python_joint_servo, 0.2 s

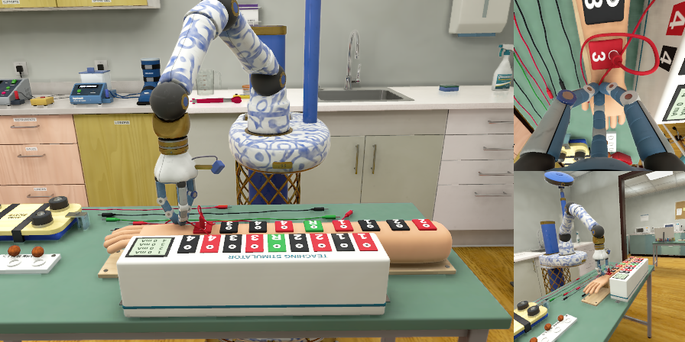R joints 28 49 9 81 -9 51 19, 573 -202 912, 1 1 -100, 82 -58 0, 1, tips 0 -9 149, 7 4 149, -8 4 149. Torso joints 582. Base. Camera 1352 -22 1297, -94 -1 -34, -1 100 -2
arm.servo_j([0.483, 0.850, 0.165, 1.406, -0.149, 0.893, 0.334])
arm.gripper.move(0.001)
arm.move_thumb(0.000, -0.009, 0.149)
arm.move_index(0.007, 0.004, 0.149)
arm.move_middle(-0.008, 0.004, 0.149)
torso.move(0.582)
base.move(0.000, 0.000, 0.000)

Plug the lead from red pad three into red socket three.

arm.gripper.move(0.018)
arm.move_thumb(0.000, 0.013, 0.136)
arm.move_index(-0.018, -0.011, 0.130)
arm.move_middle(0.018, -0.010, 0.130)
